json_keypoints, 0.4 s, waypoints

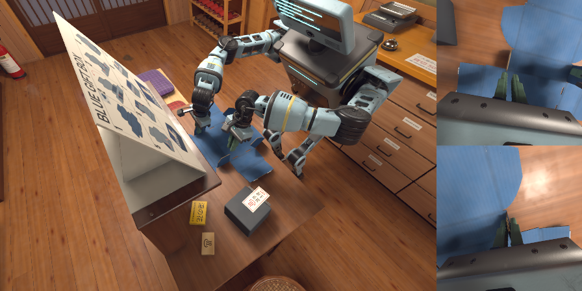R 678 -110 32, 9 -14 -99, -3 -99 14, 7. L 635 96 98, 26 0 -96, -2 -100 -1, 11. Base. Camera 961 512 784, -33 -52 -79, -84 54 -1
{"right": {"points": [666.5, -93.2, 149.9, 678.3, -96.4, 29.8, 677.5, -123.3, 33.5]}, "left": {"points": [603.5, 96.0, 213.5, 635.0, 80.8, 97.7, 635.5, 111.5, 97.9]}, "base": [0.0, 0.0, 0.000]}

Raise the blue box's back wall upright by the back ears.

{"right": {"points": [675.6, -87.4, 147.0, 681.2, -98.7, 27.3, 680.7, -118.4, 30.8]}, "left": {"points": [601.3, 100.5, 224.7, 625.4, 90.9, 107.1, 625.7, 111.2, 107.3]}}
